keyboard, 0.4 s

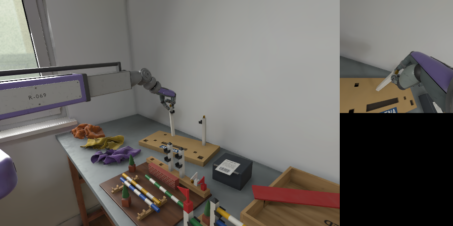R -15 293 1019, 10 98 16, 92 -15 36, 0, tips 15 41 121, 16 66 123, 7 32 71, -8 28 64, -17 31 56. Base. Camera 512, -1 30 95, 100 4 0

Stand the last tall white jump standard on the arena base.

> a18 f1 w46 q17
